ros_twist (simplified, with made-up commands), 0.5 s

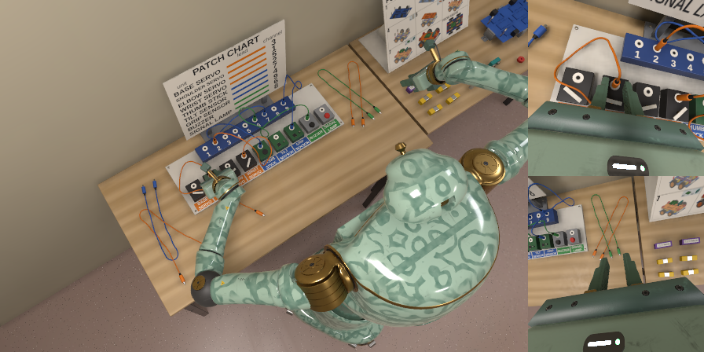R 416 -399 251, 49 4 -87, 7 -100 -1, 26. L 554 274 58, 66 0 -75, 0 -100 0, 26. Base. Camera 35 424 1412, 29 -21 -93, -55 -83 1

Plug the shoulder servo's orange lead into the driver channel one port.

right_twist: {linear: {x: 0.000, y: 0.000, z: 0.000}, angular: {x: 0.00, y: 0.00, z: 0.00}}
right_gripper: {position: 0.026}
left_twist: {linear: {x: -0.100, y: -0.020, z: 0.095}, angular: {x: -0.07, y: 0.25, z: 0.05}}
left_gripper: {position: 0.026}
cmd_vel: {linear: {x: 0.000, y: 0.000}, angular: {z: 0.000}}
